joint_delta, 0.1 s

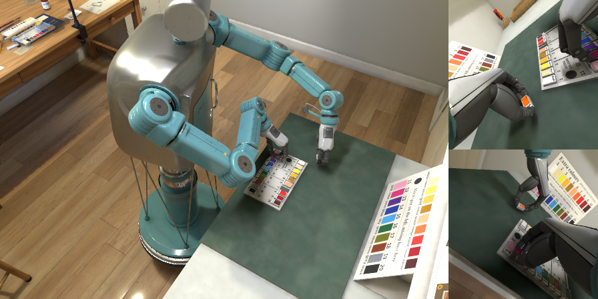R joints 60 1 -91 99 16 -106 106, 404 48 39, 2 0 -100, 96 -27 2, 15, tips 15 31 124, 21 61 125, 4 61 124. L joints 69 21 -71 62 90 -57 -49, 566 71 43, 0 1 -100, -21 98 1, 28, tips 15 -25 124, 21 -68 125, 4 -68 125. Torso joints 296. Base. Camera 446 -887 1102, -17 64 -75, 96 27 1

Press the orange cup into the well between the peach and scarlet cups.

R490500490479494521501501t501500500i500501500m500502502 L508501504502503489504485t500497499i500502499m500502499 T499 B500500500
